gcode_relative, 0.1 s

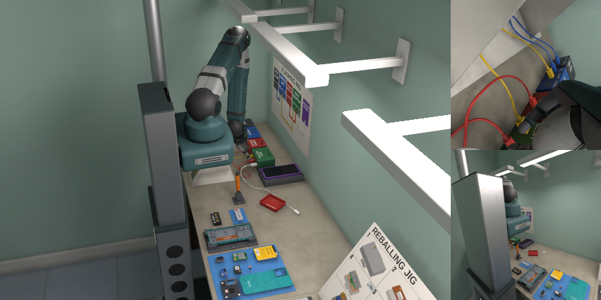R 307 314 62, 41 -13 -90, 6 99 -12, 8, tips 15 30 124, 16 63 125, 7 44 74. Base. Camera -164 -1259 1095, 19 83 -52, 97 -24 -3

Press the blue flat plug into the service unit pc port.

G91 G1 X0.0 Y0.0 Z0.0 A0.0 B0.0 C0.0 S8.2
